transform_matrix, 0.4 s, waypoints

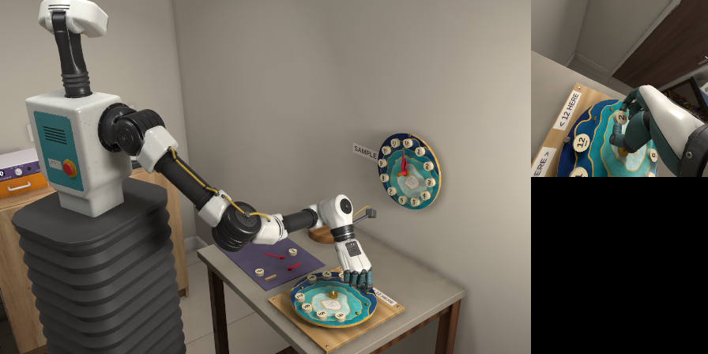R 261 -674 878, 1 1 -100, -59 -80 -1, 12, tips 17 28 107, 18 65 108, 6 45 63, -10 43 56, -22 42 51. Base. Camera -828 -1084 1729, 77 49 -41, 53 -85 -4
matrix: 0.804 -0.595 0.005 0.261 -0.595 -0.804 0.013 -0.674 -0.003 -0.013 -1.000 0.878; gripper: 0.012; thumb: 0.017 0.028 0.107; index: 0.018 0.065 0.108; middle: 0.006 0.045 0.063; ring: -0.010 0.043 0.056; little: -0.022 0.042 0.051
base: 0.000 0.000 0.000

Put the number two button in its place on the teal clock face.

matrix: 0.682 -0.732 -0.002 0.250 -0.732 -0.681 0.006 -0.703 -0.006 -0.003 -1.000 0.864; gripper: 0.000; thumb: 0.018 0.039 0.102; index: 0.020 0.052 0.102; middle: 0.006 0.045 0.062; little: -0.021 0.042 0.051
